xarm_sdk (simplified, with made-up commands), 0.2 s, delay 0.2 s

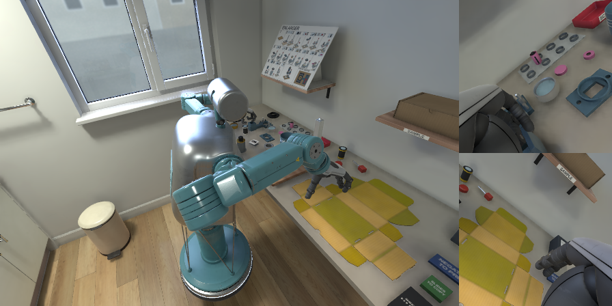R 382 -385 1042, 0 0 -100, 100 0 0, 96, tips 15 -12 123, 21 106 124, 4 106 125. L 420 522 841, 1 -14 -99, -99 -12 1, 20, tips 17 -23 106, 17 -72 108, 7 -43 74. Base. Camera 20 -790 1541, 15 81 -57, 97 -24 -9
right.set_servo_cartesian([381.7, -385.0, 1042.3, 180.0, 0.0, 90.0])
right.set_gripper_position(850)
right.move_thumb(15.0, -12.0, 123.1)
right.move_index(21.2, 105.6, 124.3)
right.move_middle(4.1, 106.3, 125.3)
left.set_servo_cartesian([419.7, 521.7, 841.2, 179.6, -8.1, -83.0])
left.set_gripper_position(176)
left.move_thumb(16.6, -22.6, 106.2)
left.move_index(16.7, -71.8, 107.5)
left.move_middle(6.5, -43.2, 74.0)
base.move(0.0, 0.0, 0.0)

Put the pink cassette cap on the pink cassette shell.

right.set_servo_cartesian([381.7, -384.9, 1042.0, 180.0, 0.0, 90.0])
left.set_servo_cartesian([496.6, 454.3, 833.1, 180.0, -11.5, -80.0])
left.move_thumb(16.3, -22.4, 106.2)
left.move_index(16.5, -71.8, 107.5)
left.move_middle(6.5, -43.7, 74.4)
base.move(0.1, 0.0, 0.0)
